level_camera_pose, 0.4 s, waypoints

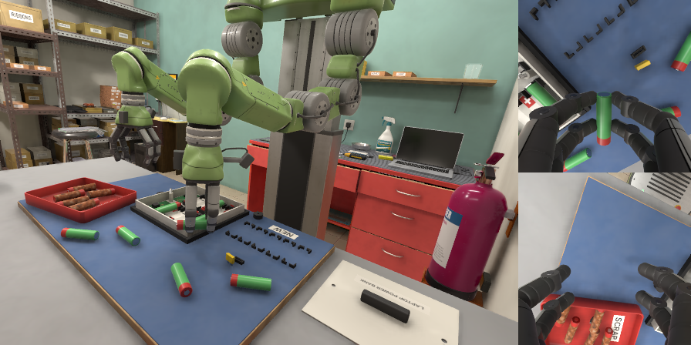R -344 208 757, 0 100 0, 98 0 -21, 77, tips 18 -46 146, 18 46 147, -18 46 147, -18 -46 147. L -90 238 448, -2 100 -1, 24 0 -97, 12, tips 19 13 147, 18 -15 147, -18 -15 146, -18 14 146. Base. Camera 314, 2 28 96, 100 -9 0
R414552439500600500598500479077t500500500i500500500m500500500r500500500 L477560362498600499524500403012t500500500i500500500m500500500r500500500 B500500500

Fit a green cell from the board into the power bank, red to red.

R414552439500600500598500479076 L466557382491599493562500421000t500485494i500522491m500519491r500481492
